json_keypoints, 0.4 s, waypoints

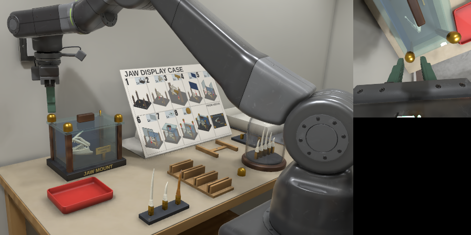R 766 172 183, 0 -1 -100, -93 36 0, 34. Base. Camera -178 545 436, 72 -64 -27, -66 -75 4
{"arm": {"points": [765.3, 172.3, 303.0, 790.7, 162.0, 183.1, 740.5, 181.4, 182.9]}, "base": [0.0, 0.0, 0.000]}

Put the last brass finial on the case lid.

{"arm": {"points": [683.9, 152.3, 324.7, 721.4, 146.2, 207.8, 670.4, 162.9, 202.9]}}
